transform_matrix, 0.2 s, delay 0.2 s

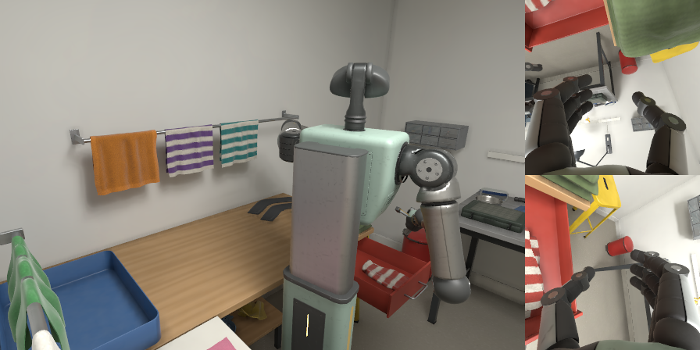R 545 -101 905, 76 38 -52, 61 -17 77, 52, tips 0 -36 145, 23 34 146, 0 34 147, -23 34 146. L 530 102 995, 66 -17 -74, 43 89 17, 59, tips 0 39 145, 23 -38 147, 0 -38 146, -23 -38 146. Base. Camera -909 -396 1550, 75 59 -30, 62 -78 1
right matrix: -0.206 0.611 0.765 0.545 0.909 -0.169 0.380 -0.101 0.362 0.773 -0.520 0.905; gripper: 0.052; thumb: 0.000 -0.036 0.145; index: 0.023 0.034 0.146; middle: 0.000 0.034 0.147; ring: -0.023 0.034 0.146
left matrix: -0.623 0.426 0.656 0.530 0.427 0.888 -0.171 0.102 -0.655 0.173 -0.735 0.995; gripper: 0.059; thumb: 0.000 0.039 0.145; index: 0.023 -0.038 0.147; middle: 0.000 -0.038 0.146; ring: -0.023 -0.038 0.146
base: 0.000 0.000 0.000

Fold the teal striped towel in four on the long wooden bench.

right matrix: -0.247 0.532 0.810 0.560 0.903 -0.178 0.392 -0.107 0.353 0.828 -0.436 0.923; gripper: 0.053; thumb: 0.000 -0.037 0.145; index: 0.023 0.035 0.146; middle: 0.000 0.035 0.147; ring: -0.023 0.035 0.146
left matrix: -0.651 0.312 0.692 0.538 0.259 0.948 -0.183 0.104 -0.713 0.060 -0.698 1.001; gripper: 0.060; index: 0.023 -0.037 0.147; middle: 0.000 -0.037 0.146; ring: -0.023 -0.037 0.147
base: 0.000 0.000 -0.001
